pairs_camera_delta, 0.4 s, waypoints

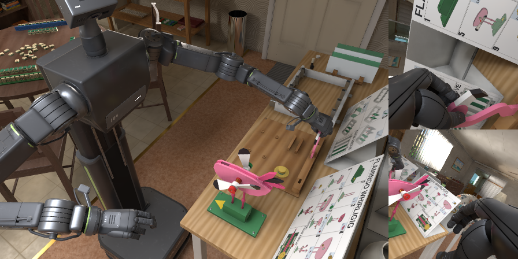R -127 238 726, 47 47 75, 88 -25 -40, 36, tips 13 15 105, 20 64 106, 5 64 105, -8 34 55, -18 32 50. L 480 13 1098, 31 32 89, -83 -36 42, 4, tips 13 -30 105, 20 -46 106, 5 -47 105, -8 -35 48, -18 -34 44. Base. Camera 981, -4 -71 -70

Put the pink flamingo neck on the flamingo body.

R: position x=+0 y=+0 z=+0 rotation rx=+0.8 ry=+0.2 rz=-0.1 grip=+1 thumb thumb_x=+0 thumb_y=+0 thumb_z=+0 ring ring_x=+0 ring_y=+0 ring_z=+0 little little_x=+0 little_y=+0 little_z=+0 | L: position x=-15 y=-43 z=-58 rotation rx=-1.4 ry=+5.8 rz=+3.4 grip=-4 thumb thumb_x=+2 thumb_y=-18 thumb_z=-6 index index_x=-2 index_y=+10 index_z=-4 middle middle_x=-1 middle_y=+7 middle_z=-3 ring ring_x=-1 ring_y=-1 ring_z=-1 little little_x=+0 little_y=-1 little_z=-1 | base forward=+0 left=+0 turn_left=+0.0
